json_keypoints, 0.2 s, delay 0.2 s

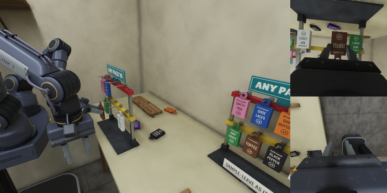R 292 -510 224, 0 0 -100, -100 -5 0, 40. L 440 -118 164, 87 5 -50, -6 100 -1, 50. Base. Camera 300 -921 559, 45 81 -38, 87 -49 -2
{"right": {"points": [292.0, -510.5, 343.8, 322.5, -508.6, 223.9, 262.4, -511.9, 223.7]}, "left": {"points": [336.1, -123.3, 224.1, 438.1, -82.6, 164.3, 442.1, -152.8, 164.7]}, "base": [0.0, 0.0, 0.000]}

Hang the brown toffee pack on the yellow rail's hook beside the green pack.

{"left": {"points": [357.5, -122.1, 219.1, 459.6, -83.8, 159.4, 463.4, -149.1, 159.8]}, "base": [-0.1, 0.0, 0.000]}
